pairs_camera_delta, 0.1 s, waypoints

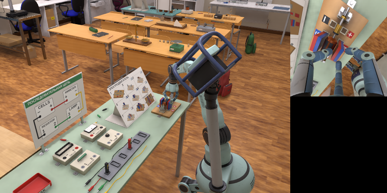R 186 29 1848, -5 85 52, 86 31 -41, 39, tips 0 -26 146, 24 14 147, -24 14 147. Base. Camera 1054, 1 -86 -51

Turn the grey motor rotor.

position x=-1 y=-12 z=-10 rotation rx=+0.0 ry=+0.0 rz=-0.1 grip=+1 thumb thumb_x=+0 thumb_y=-1 thumb_z=+1 index index_x=+0 index_y=+0 index_z=+0 middle middle_x=-1 middle_y=+0 middle_z=+0 | base forward=+0 left=+0 turn_left=+0.0
